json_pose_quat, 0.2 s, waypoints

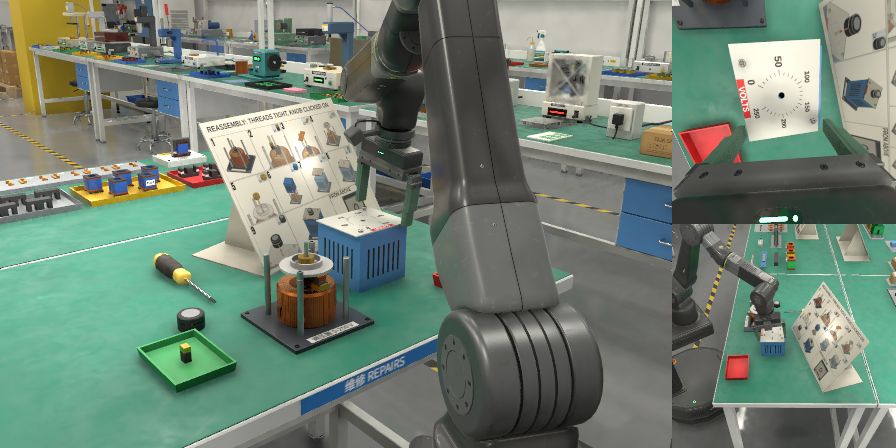R 292 -541 124, 12 -9 -99, 81 -56 15, 110. Base. Camera 86 553 469, 25 -91 -32, -96 -26 1
{"arm": {"position": [0.292, -0.541, 0.124], "rotation": [0.070, 0.883, 0.463, 0.033], "gripper": 0.110}, "base": [0.000, 0.000, 0.000]}

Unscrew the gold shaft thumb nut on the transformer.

{"arm": {"position": [0.293, -0.534, 0.141], "rotation": [0.070, 0.895, 0.440, 0.031]}}
